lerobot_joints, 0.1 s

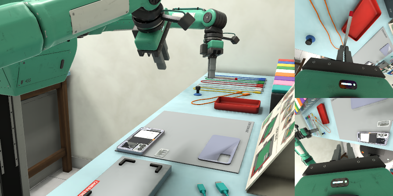R joints 85 41 -72 111 -74 67 -111, 530 -32 216, 0 65 -76, 0 -76 -65, 20. L joints 90 72 -89 101 103 -80 55, 561 405 102, 6 -29 -96, 45 -85 28, 5. Torso joints 542. Base. Camera 807 -786 337, -38 89 -26, 92 39 0
{"right_j1.pos": 85.4, "right_j2.pos": 40.8, "right_j3.pos": -72.2, "right_j4.pos": 111.1, "right_j5.pos": -74.4, "right_j6.pos": 66.9, "right_j7.pos": -111.0, "right_grip.pos": 18, "left_j1.pos": 89.9, "left_j2.pos": 72.1, "left_j3.pos": -89.3, "left_j4.pos": 100.9, "left_j5.pos": 103.2, "left_j6.pos": -79.7, "left_j7.pos": 55.2, "left_grip.pos": 5, "t1.pos": 542.3, "forward.pos": 0.0, "left.pos": 0.0, "turn_left.pos": 0.0}

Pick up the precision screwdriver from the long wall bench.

{"right_j1.pos": 85.5, "right_j2.pos": 40.8, "right_j3.pos": -72.1, "right_j4.pos": 111.1, "right_j5.pos": -74.3, "right_j6.pos": 67.0, "right_j7.pos": -110.9, "right_grip.pos": 18, "left_j1.pos": 89.9, "left_j2.pos": 69.4, "left_j3.pos": -88.8, "left_j4.pos": 103.4, "left_j5.pos": 106.0, "left_j6.pos": -78.5, "left_j7.pos": 46.1, "left_grip.pos": 0, "t1.pos": 541.5, "forward.pos": 0.0, "left.pos": 0.0, "turn_left.pos": 0.0}
